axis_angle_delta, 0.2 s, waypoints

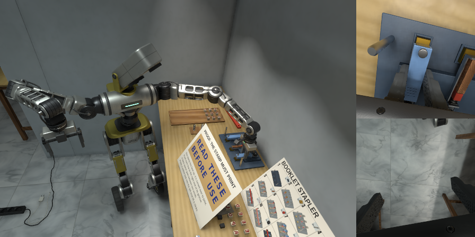R 317 -341 328, 0 0 -100, 0 100 0, 110. L 490 537 51, 1 0 -100, -96 29 -1, 24. Base. Camera 1077 -233 1009, -69 37 -63, 45 89 4

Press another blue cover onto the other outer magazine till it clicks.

right position: 0.0 0.0 0.0
left position: 0.0 0.0 -1.0; rotation: -0.08 0.96 -0.27 0.2; gripper: 1.8
base: 0.0 0.0 0.0
